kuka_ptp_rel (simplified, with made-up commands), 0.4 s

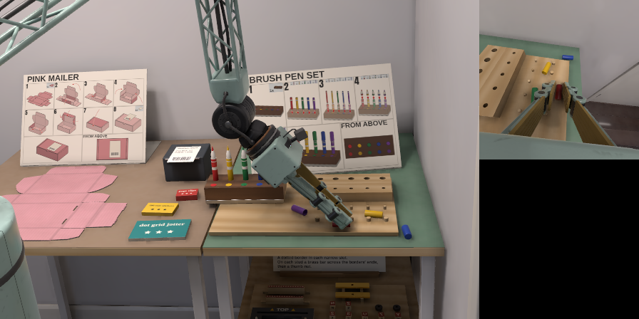R joints 36 63 113 59 -40 -5, 573 -624 822, -2 -67 -74, -100 2 0, 21. Torso joints 252. Base. Camera -761 -641 1519, 91 16 -38, 14 -99 -9

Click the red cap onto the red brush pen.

PTP_REL {A1 0.00, A2 -0.23, A3 0.12, A4 0.11, A5 0.05, A6 -0.14}
GRIP(0.5)
